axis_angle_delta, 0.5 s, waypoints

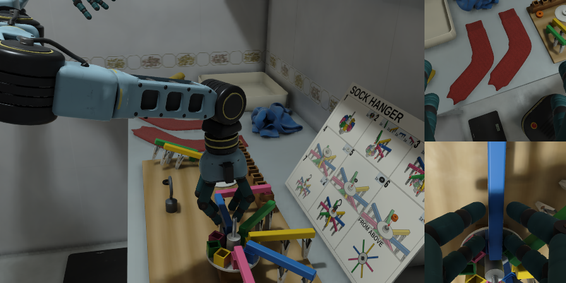R 335 -519 896, 5 -1 -100, 92 -38 5, 18, tips 19 -16 130, 19 18 131, -19 17 131, -19 -18 130. L 386 182 1204, 55 -41 -73, -67 -73 -9, 112, tips 19 66 131, 19 -66 131, -19 -66 131, -19 66 131. Base. Camera -55 -1053 1339, 51 75 -41, 83 -56 0

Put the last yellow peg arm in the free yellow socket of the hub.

right position: 5.7 11.9 3.0; rotation: 0.00 -0.35 -0.94 37.7; gripper: 2.1; thumb: 0.0 -0.2 0.1; index: 0.0 0.0 0.0; middle: 0.0 0.1 0.0; ring: 0.0 0.0 0.0
left position: 0.0 0.1 0.0; rotation: -0.64 -0.76 0.02 0.1
base: 0.0 0.0 0.0
